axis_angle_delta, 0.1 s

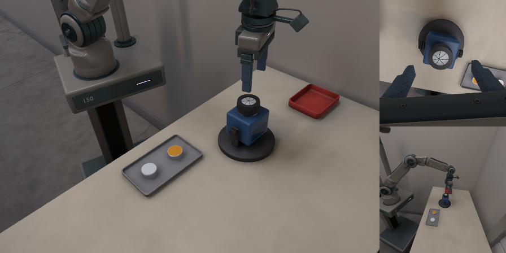R 597 295 228, 0 0 -100, 58 -81 0, 90. Camera 1117 -96 637, -70 29 -66, 44 90 -7

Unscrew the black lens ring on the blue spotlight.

position: -0.1 0.0 -0.3; rotation: 0.00 -0.01 -1.00 0.5
